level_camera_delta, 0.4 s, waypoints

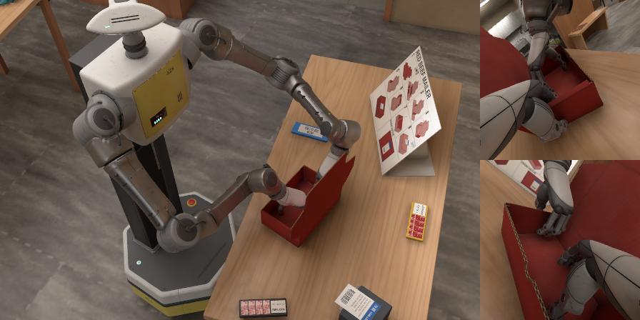R 114 1574 1013, 1 100 0, 100 -1 -8, 86, tips 10 0 134, 25 98 136, 7 106 135, -11 102 131. L 219 1567 1114, 0 100 0, 56 0 83, 7, tips 17 -42 132, 24 -63 134, 6 -66 134, -11 -68 130. Base. Camera 1592, -4 78 62, 100 5 0

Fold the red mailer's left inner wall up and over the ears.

R500490503500503500495t501503500i500498500m500496501r500497500 L501505500500500500494t495480491i499510496m500504498r500503499 B500500500
